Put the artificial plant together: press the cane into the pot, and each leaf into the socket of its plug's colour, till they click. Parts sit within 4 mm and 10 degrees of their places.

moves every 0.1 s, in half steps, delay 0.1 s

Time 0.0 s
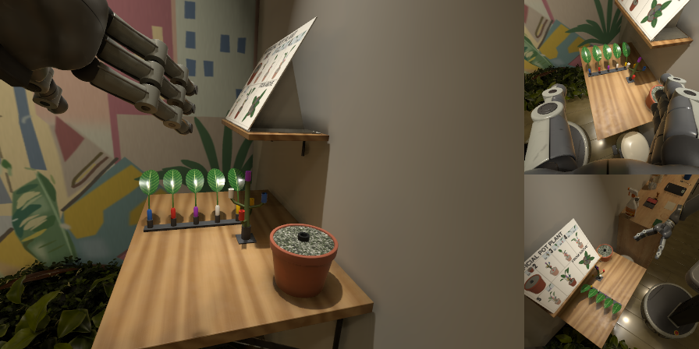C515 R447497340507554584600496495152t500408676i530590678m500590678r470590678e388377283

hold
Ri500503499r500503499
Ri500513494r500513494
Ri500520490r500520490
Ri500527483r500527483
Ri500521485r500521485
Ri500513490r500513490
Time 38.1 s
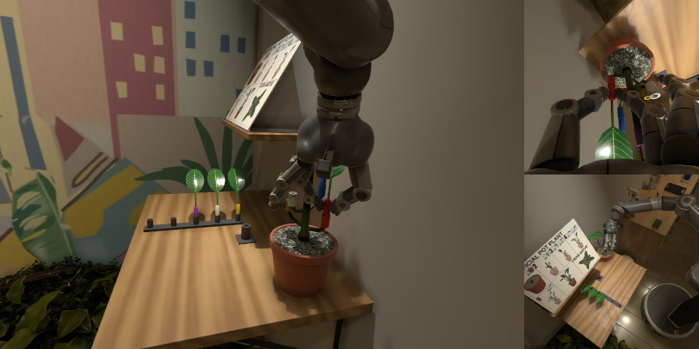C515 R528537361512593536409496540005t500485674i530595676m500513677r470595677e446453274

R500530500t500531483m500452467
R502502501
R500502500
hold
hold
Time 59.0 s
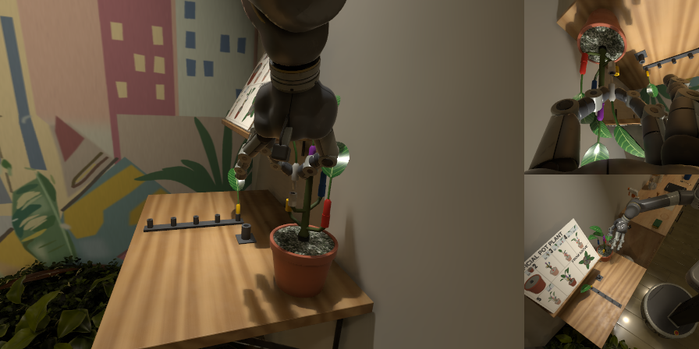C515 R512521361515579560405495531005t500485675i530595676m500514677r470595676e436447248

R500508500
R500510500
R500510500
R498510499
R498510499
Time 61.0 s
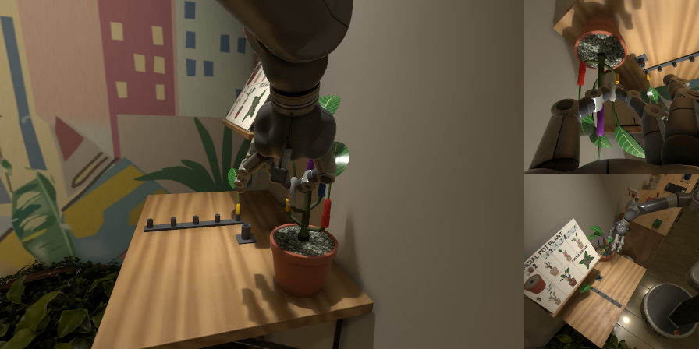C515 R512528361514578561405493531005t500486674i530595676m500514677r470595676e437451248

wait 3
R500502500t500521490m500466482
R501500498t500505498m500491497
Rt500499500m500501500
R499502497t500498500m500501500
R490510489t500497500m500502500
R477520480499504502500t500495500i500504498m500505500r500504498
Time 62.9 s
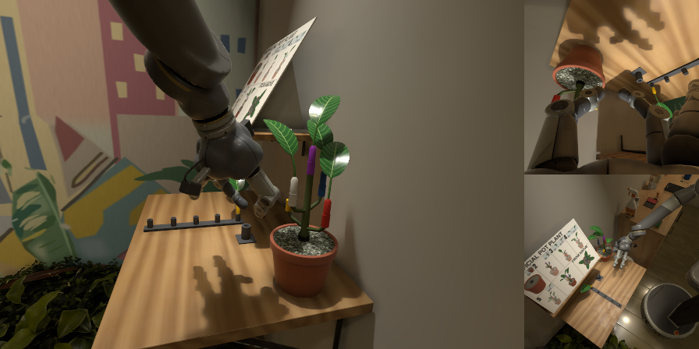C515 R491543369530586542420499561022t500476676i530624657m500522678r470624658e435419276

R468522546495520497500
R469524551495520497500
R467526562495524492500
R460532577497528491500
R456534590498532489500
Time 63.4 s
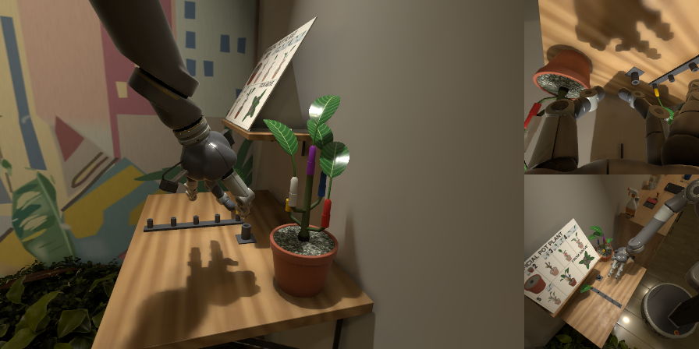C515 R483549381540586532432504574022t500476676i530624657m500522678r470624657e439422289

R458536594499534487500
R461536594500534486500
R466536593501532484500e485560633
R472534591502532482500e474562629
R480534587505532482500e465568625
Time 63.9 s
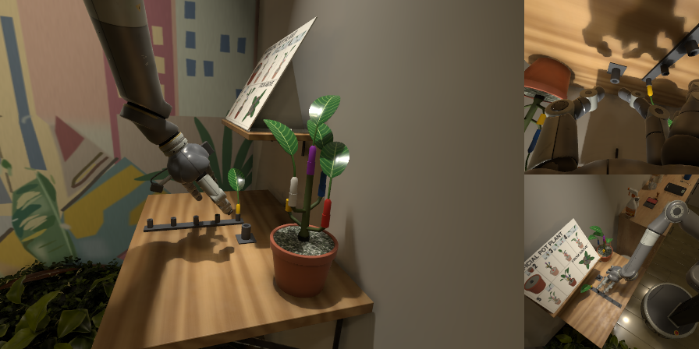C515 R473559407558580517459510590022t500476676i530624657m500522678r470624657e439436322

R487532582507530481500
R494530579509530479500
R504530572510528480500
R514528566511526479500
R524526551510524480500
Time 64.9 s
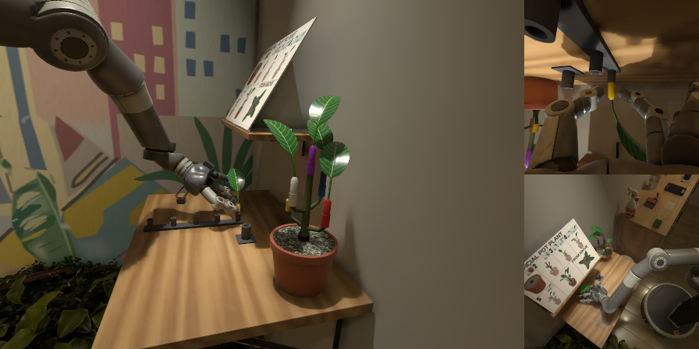C515 R479573438582558495505501600022t500476676i530624657m500522678r470624657e416470365

hold
hold
hold
hold
Rt500505500m500494500
hold
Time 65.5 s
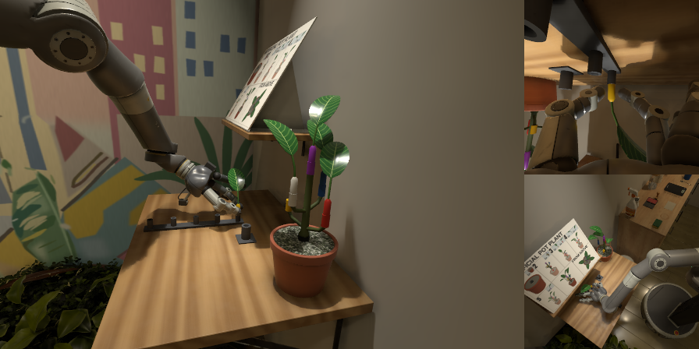C515 R480573438582558496505501600022t500476676i530624657m500522678r470624657e416471365

Rt500505500m500494500
Rt500505500m500494500
Rt500505500m500494500
Rt500501500m500498499
Rt500512495i500497503m500479490r500497503
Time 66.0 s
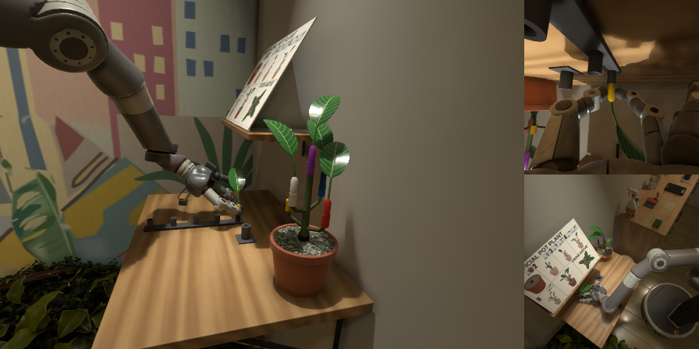C515 R480573438582558496505501600010t500482676i530624657m500515679r470624657e416470365

Rt500525487i500493506m500461477r500493506
Rt500533481i500493506m500452466r500493506
Ri500492506r500492506
Rt500532481m500452466
R498498499t500532482i500484510r500485509
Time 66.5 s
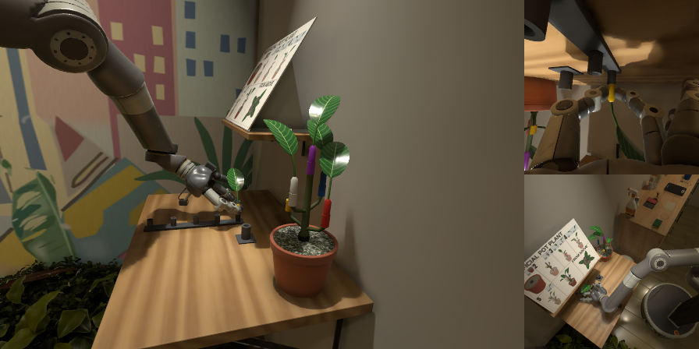C515 R480573438582558496505501600005t500484675i530617664m500513678r470617663e416471365

Rr500486509
Ri500480511r500480511
Ri500479509r500479510
Ri500479509r500479509
Ri500478507r500478507
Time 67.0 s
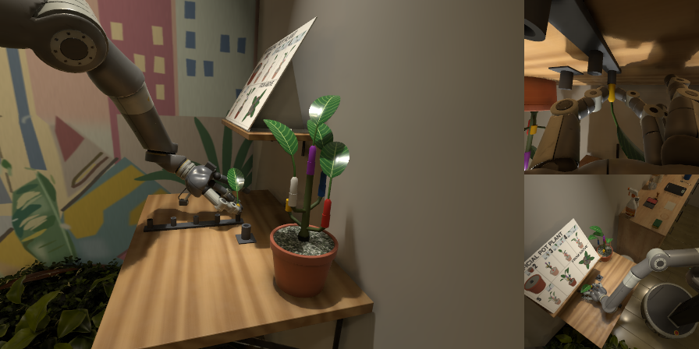C515 R480573438582557496505501600005t500484675i530592678m500513678r470593677e416471365

Ri500478506r500478506
Ri500478504r500478504
Ri500478503r500478503
Ri500478501r500478502
hold
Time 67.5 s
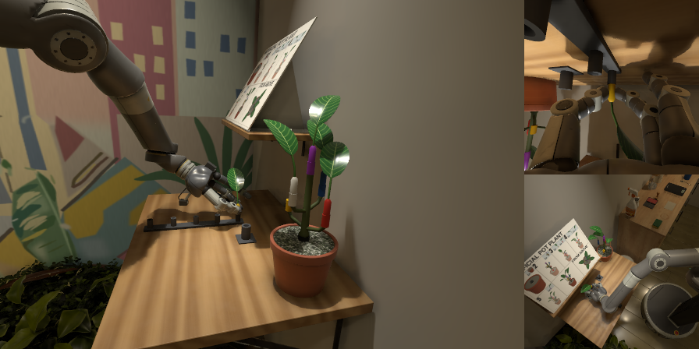C515 R480573438582557496505500600005t500484675i530555687m500513678r470555687e416471365

hold
R498486499
R499472497
R501460491
R503458481
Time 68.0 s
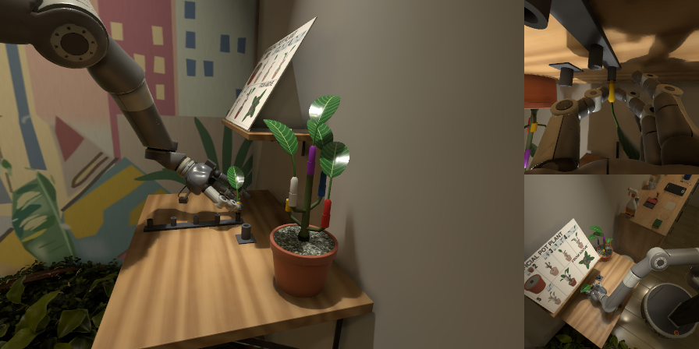C515 R480569438582557496504500600005t500485675i530544687m500513678r470544688e417466364

R508458455499498502500
R513462425501496503500
R519468405502496504500e553426425
R523476398502496504500e552440419
R529482397503496502500
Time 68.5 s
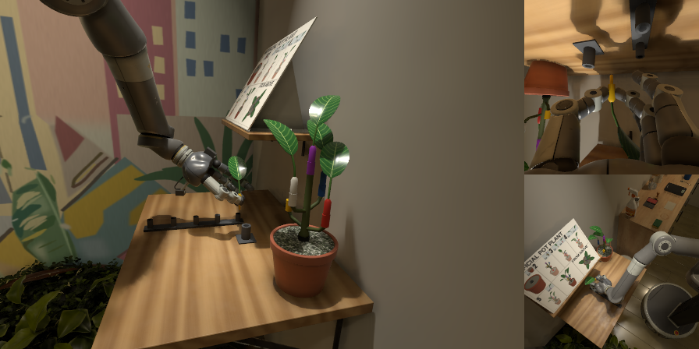C515 R483559420581559500501499600005t500485675i530543687m500513678r470544688e429447348

R530486398506498502500
R533488397507498500500
R535488399507498500500e517452437
R539484399507500500500e512448434
R540474405507500500500
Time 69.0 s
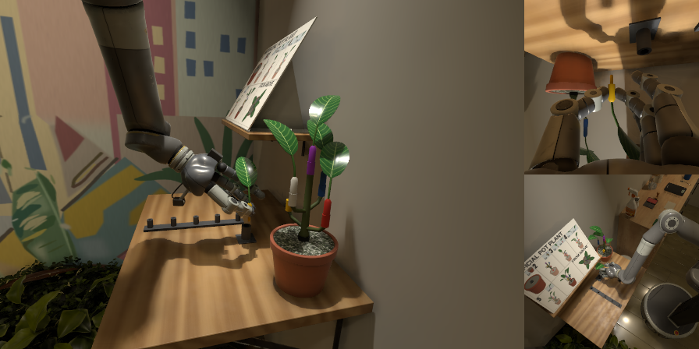C515 R491556394580559505498494600005t500485675i530543687m500513678r470544688e435435332

R543456416507498500500
R543438433503496499500
R541426462497494501500
R540424493494494501500
R540438509494498501500
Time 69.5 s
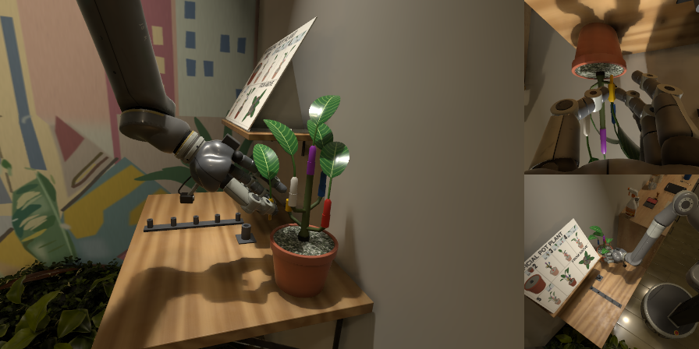C515 R502542375580559511494490599005t500485675i530543687m500513678r470544688e435420312

R535458516496498500500
R528476516
R521486511
R511494505
R503498502
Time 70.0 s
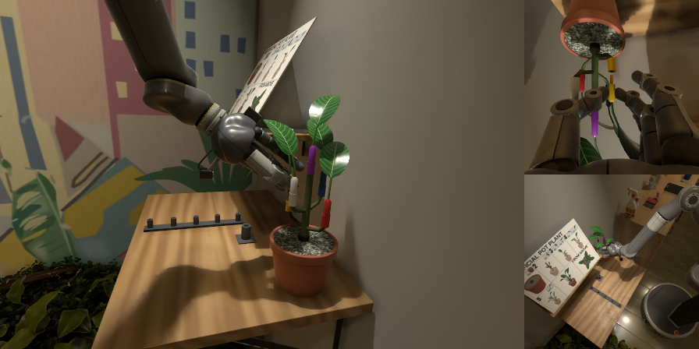C515 R511531378580559510493493599005t500485675i530543687m500513678r470544688e432415311

hold
hold
hold
R498502499
R500504500499500502500
R500506500
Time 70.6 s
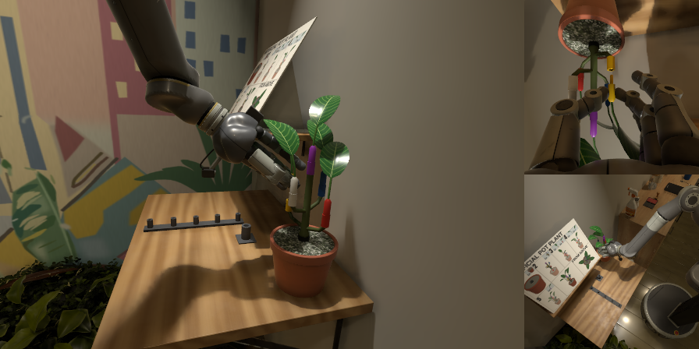C515 R512531378580559510493493599005t500485675i530543687m500513678r470544688e433415311

R500506500496500502500
R500506500
R500508500
R500512500
R501512498
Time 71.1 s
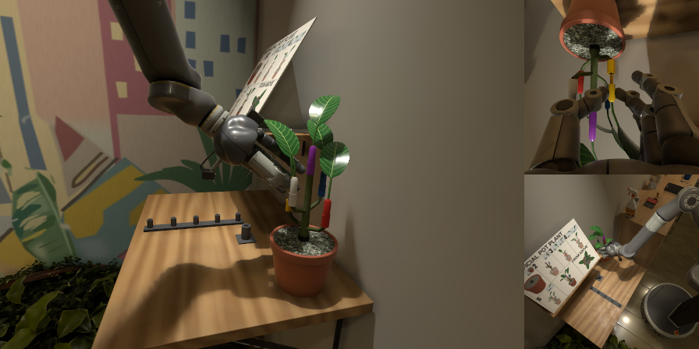C515 R512533378579560509493495600005t500485675i530543687m500513678r470544688e433416312

R499512497
R498510499
R500510500
R500510500
R500510500
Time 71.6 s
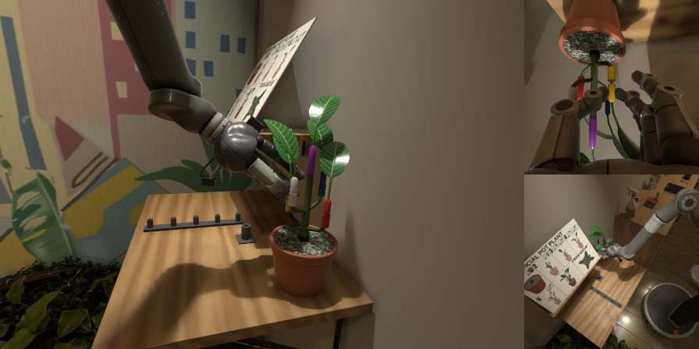C515 R512537378579560509493495600005t500485675i530543687m500513678r470544688e434419313

R500510500
R500510500
R500514500
R500518500
R500522500
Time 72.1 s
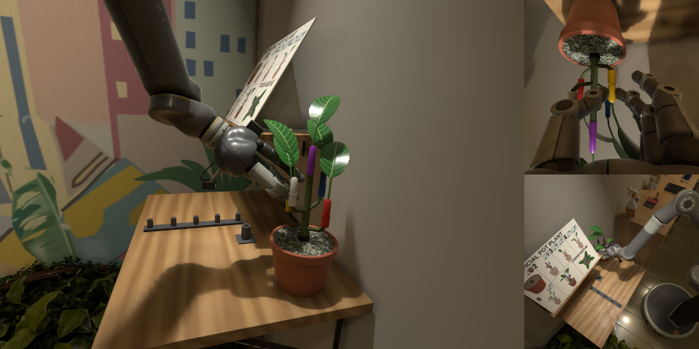C515 R512538378580560509493495600005t500485674i530543687m500513677r470544688e435420314

R500526500
R502502501500500500500
R500502500499500502500
hold
hold
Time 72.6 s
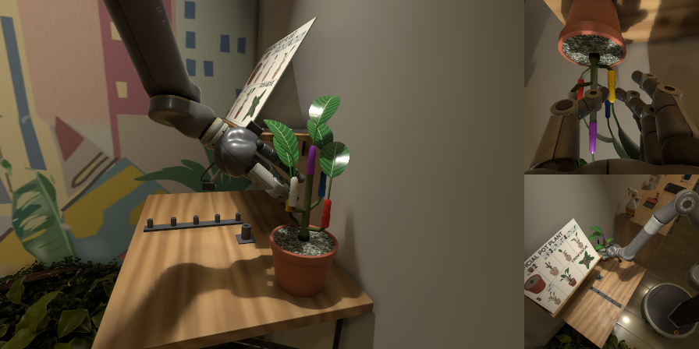C515 R512538378580560509493495600005t500485674i530543687m500513677r470544688e435420314

hold
hold
Rt500519491i500507497m500464479r500509497
R500504500501500503500t500492500i500509497m500508499
Rt500489500i500509497r500509497
Rt500488499i500508497m500509498r500509496
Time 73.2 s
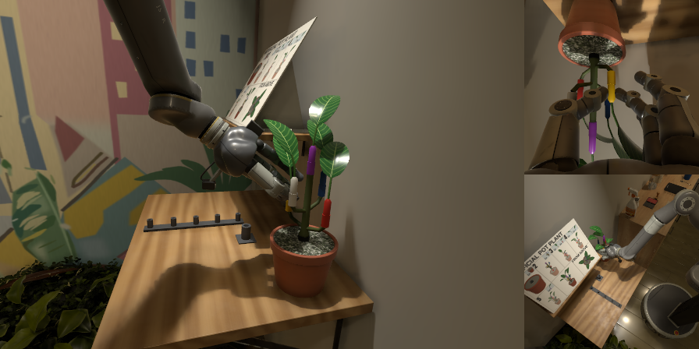C515 R512539378579561509493494600014t500480674i530551684m500517676r470552685e435420314

Rt500493500i500504497m500511500r500508496
Rt500500501i500500497m500505501r500503497
Rt500504502i500497498m500500502r500497498
Ri500495498r500494498
Ri500494498r500494498
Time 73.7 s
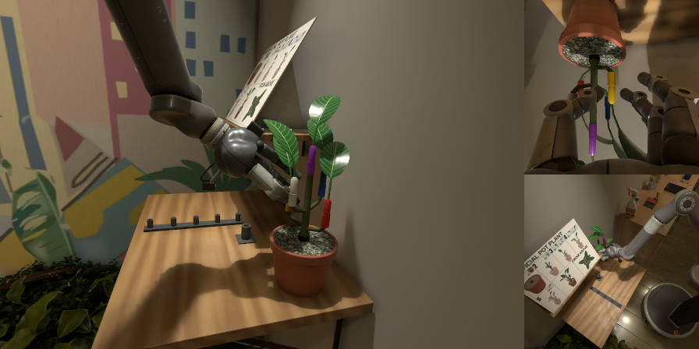C515 R512539378579561509493494600025t500476675i530552680m500524677r470555681e435420314

Rr500495498
hold
hold
R484496499
R467494500
R447494501500498507500
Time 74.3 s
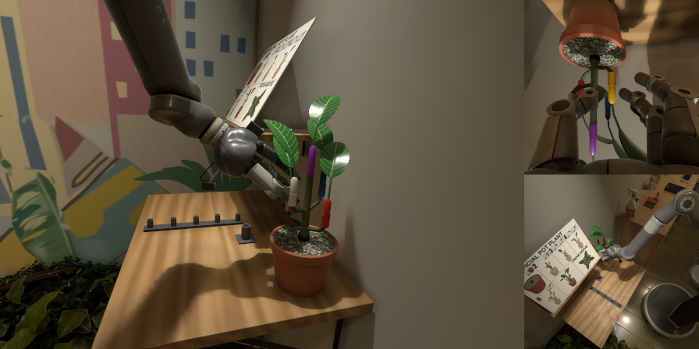C515 R510538378579561509493494600022t500478676i530547678m500523678r470549678e434418314

R433494500503498514500
R421492497502498518500
R411492497503496521500
R406492501506496520500
R405492503506496516500
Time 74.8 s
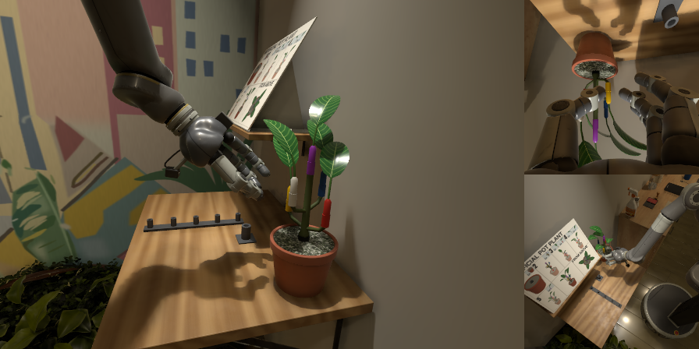C515 R488536378569571513491490599022t500478676i530547678m500523678r470549678e428408309

R404494505506498506500
R405496507507498497500e488488511
R414498508504500493500e491496525
R427496510503502492500
R445496507
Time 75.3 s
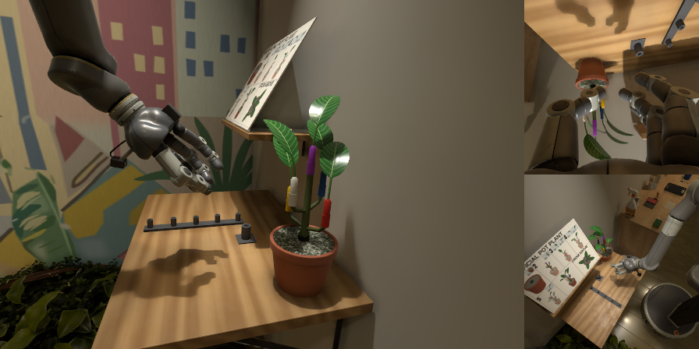C515 R465535380568571518489485598022t500478676i530547678m500523678r470549678e425404311

R465498506
R483500504
R496500500
hold
hold
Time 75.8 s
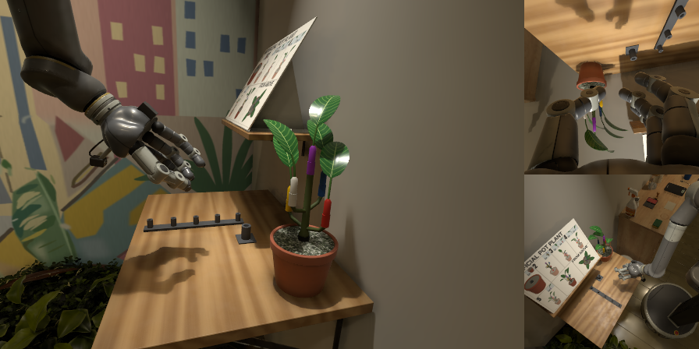C515 R456534381569570518490485598022t500478676i530547678m500523678r470549678e423404315

hold
hold
hold
hold
hold
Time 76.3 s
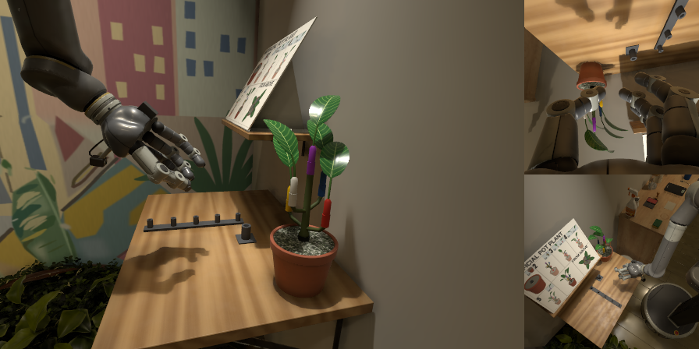C515 R456534381569570518490485598022t500478676i530547678m500523678r470549678e423404315

hold
hold
hold
hold
hold
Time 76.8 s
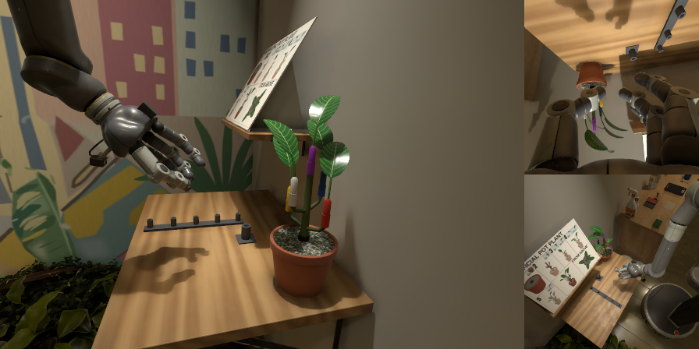C515 R456534381569570518490485598022t500478676i530547678m500523678r470549678e423404315

done
